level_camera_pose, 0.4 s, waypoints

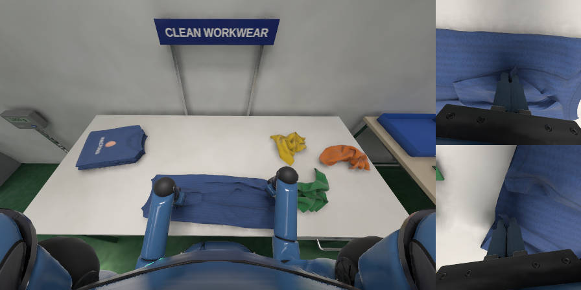R 269 766 282, 0 100 4, -87 2 -49, 6. L -191 757 232, 0 100 4, -98 -1 21, 4. Base. Head 0 52. Camera 1621, 0 79 62, 100 0 0
R567691320500600504413502451006 L452689308500600504402499521004 B500500500 E500500

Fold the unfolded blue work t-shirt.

R567688323500600509413504451007 L452685310500600508402498521000
